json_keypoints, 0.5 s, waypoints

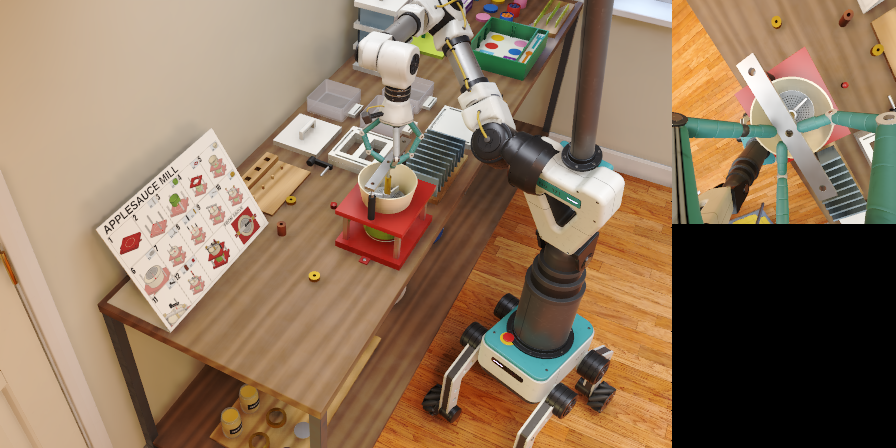R 330 -347 994, 10 8 -99, -68 -72 -13, 25, tips 0 -17 165, 23 12 167, -13 5 166. Base. Camera 1375 553 2119, -50 -53 -69, -73 69 0
{"arm": {"points": [317.7, -357.1, 1112.9, 344.9, -331.1, 996.8, 314.3, -363.5, 991.1], "thumb": [0.0, -17.0, 164.9], "index": [23.0, 11.8, 166.8], "middle": [-13.0, 4.5, 166.4]}, "base": [0.0, 0.0, 0.000]}

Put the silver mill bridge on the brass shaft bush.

{"arm": {"points": [314.7, -358.2, 1106.2, 340.7, -335.1, 990.4, 320.5, -356.7, 985.4], "thumb": [0.0, -16.2, 164.5], "index": [16.4, 9.2, 164.1], "middle": [-7.3, 4.5, 163.6]}, "base": [0.1, 0.0, 0.000]}
